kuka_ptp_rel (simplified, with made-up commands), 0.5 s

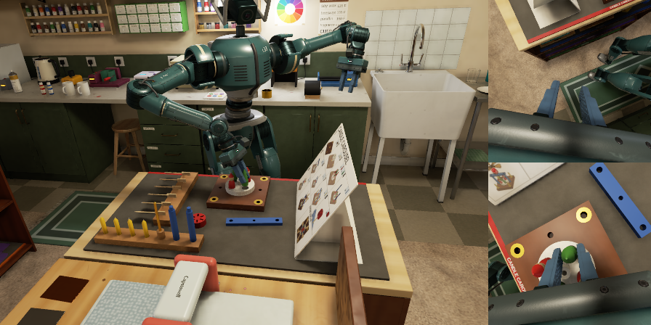R joints 82 66 -109 117 -118 46 27, 441 -239 99, 35 24 -91, 57 -82 1, 24. L joints 131 71 -119 114 -64 79 -35, 401 272 330, 8 -31 -95, -97 -26 0, 32. Torso joints 454. Base. Camera 1396 -754 734, -78 42 -47, 50 87 -5

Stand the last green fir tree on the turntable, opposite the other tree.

R: PTP_REL {A1 1.20, A2 -0.75, A3 -2.50, A4 -0.35, A5 -0.91, A6 -1.30, A7 1.30}
R: GRIP(0.0)
L: PTP_REL {A1 0.14, A2 -0.05, A3 0.10, A4 -0.11, A5 0.16, A6 0.21, A7 0.00}
SET_torso({t1 -1.6})
